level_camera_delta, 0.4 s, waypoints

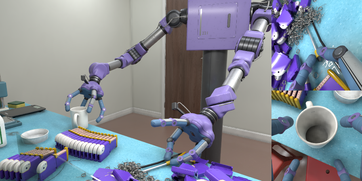R -263 293 961, -19 75 -64, -53 47 70, 137, tips 0 -78 179, 79 0 179, 0 79 179, -79 0 179. L 110 332 592, -72 56 -42, -51 0 86, 8, tips 0 13 180, 146 0 157, 0 -14 180, -146 0 157. Camera 1100, 0 18 98, 100 1 0

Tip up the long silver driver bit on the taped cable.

R500500500500500500501t500500500i500500500m500500500r500500500 L500500500500500500492t500494496i491500507m500510494r509500507
